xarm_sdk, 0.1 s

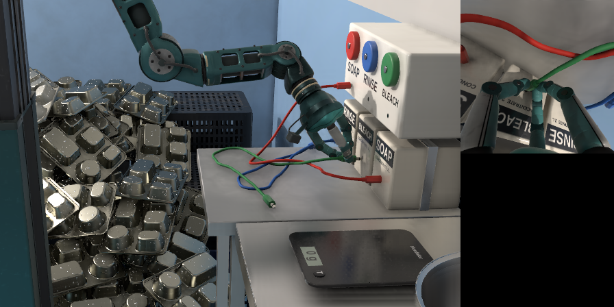R 605 -62 951, 55 2 -83, -3 100 0, 6, tips 0 -22 150, 6 3 153, -5 3 153. Base. Camera 176 -1273 1414, 14 93 -35, 99 -14 2
arm.set_servo_cartesian([605.4, -62.1, 951.5, -180.0, 33.5, -178.2])
arm.set_gripper_position(36)
arm.move_thumb(0.0, -22.5, 150.2)
arm.move_index(5.6, 3.2, 153.0)
arm.move_middle(-4.7, 2.7, 153.0)
base.move(0.0, 0.0, 0.0)

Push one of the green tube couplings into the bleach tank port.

arm.set_servo_cartesian([612.7, -62.0, 951.4, -180.0, 33.4, -178.2])
arm.set_gripper_position(132)
arm.move_thumb(0.0, -9.2, 144.0)
arm.move_index(-20.9, -12.0, 132.3)
arm.move_middle(22.1, -12.2, 131.6)
base.move(0.1, 0.0, 0.0)
